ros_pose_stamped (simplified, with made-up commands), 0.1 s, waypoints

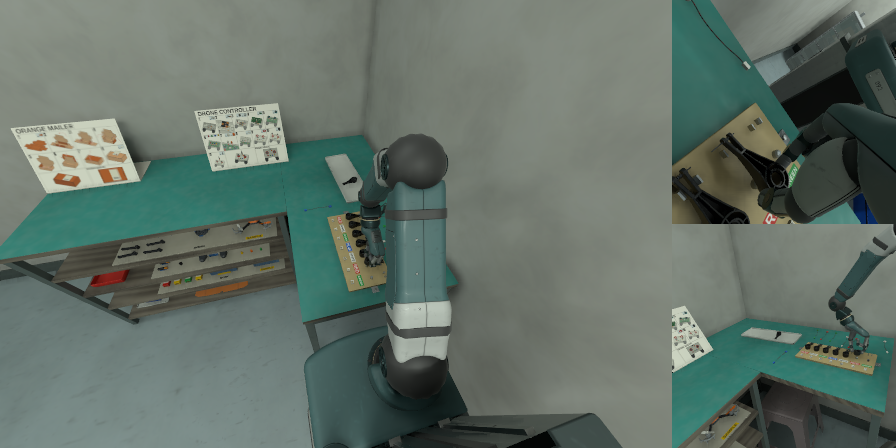R 406 -70 53, 3 20 -98, -100 -8 -5, 14, tips 15 28 125, 16 68 125, 6 45 67. Base. Head -14 49. Camera 15 154 746, 64 -16 -75, -25 -97 0
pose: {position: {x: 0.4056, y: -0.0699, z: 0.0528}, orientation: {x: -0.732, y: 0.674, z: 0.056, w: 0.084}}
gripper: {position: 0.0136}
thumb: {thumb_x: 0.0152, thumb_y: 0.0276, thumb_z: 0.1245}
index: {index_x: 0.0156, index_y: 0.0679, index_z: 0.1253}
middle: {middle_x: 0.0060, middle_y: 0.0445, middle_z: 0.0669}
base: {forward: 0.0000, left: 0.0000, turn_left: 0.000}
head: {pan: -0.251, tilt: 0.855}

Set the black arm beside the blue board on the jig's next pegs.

pose: {position: {x: 0.4050, y: -0.0702, z: 0.0442}, orientation: {x: -0.735, y: 0.669, z: 0.055, w: 0.091}}
gripper: {position: 0.0000}
thumb: {thumb_x: 0.0158, thumb_y: 0.0348, thumb_z: 0.1230}
index: {index_x: 0.0162, index_y: 0.0620, index_z: 0.1239}
middle: {middle_x: 0.0060, middle_y: 0.0445, middle_z: 0.0668}
head: {pan: -0.258, tilt: 0.856}
